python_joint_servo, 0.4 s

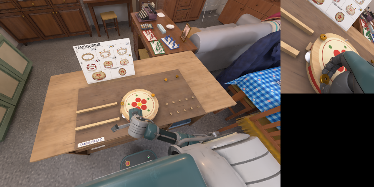R joints 1 28 -53 129 -15 -89 62, 338 -38 77, -1 0 -100, 100 -9 -1, 17, tips 14 31 124, 24 63 125, 6 62 125, -10 43 56, -22 42 51. Torso joints 815. Base. Camera 118 -23 722, 52 -14 -84, -27 -96 0
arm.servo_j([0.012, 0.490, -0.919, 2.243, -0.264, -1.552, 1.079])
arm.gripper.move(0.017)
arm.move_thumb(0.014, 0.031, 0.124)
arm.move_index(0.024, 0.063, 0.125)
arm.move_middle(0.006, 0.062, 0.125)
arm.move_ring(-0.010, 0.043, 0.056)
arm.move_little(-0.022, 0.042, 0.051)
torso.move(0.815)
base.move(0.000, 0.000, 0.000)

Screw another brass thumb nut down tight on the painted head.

arm.servo_j([-0.043, 0.130, -0.833, 2.062, -0.641, -1.959, 1.465])
arm.gripper.move(0.002)
arm.move_thumb(0.018, 0.047, 0.119)
arm.move_index(0.022, 0.054, 0.122)
arm.move_middle(0.006, 0.057, 0.123)
arm.move_ring(-0.010, 0.044, 0.055)
arm.move_little(-0.022, 0.041, 0.051)
